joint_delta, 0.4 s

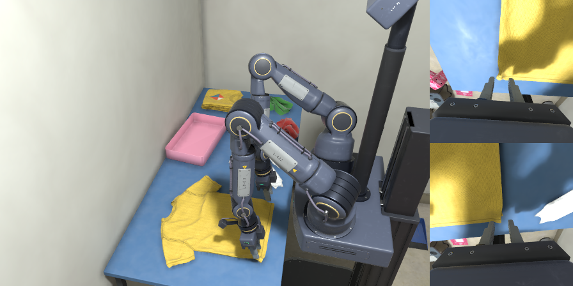R joints -10 61 6 122 -53 26 70, 279 -82 53, -24 0 -97, 0 -100 0, 30. L joints -19 59 -30 126 21 15 -19, 278 199 52, -25 0 -97, 0 -100 0, 30. Torso joints 592. Base. Camera 163 1032 1159, 23 -76 -60, -96 -27 -3

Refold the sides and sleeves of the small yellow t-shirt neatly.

R539444525491496544466504 L485452461480480537493504 B500500500
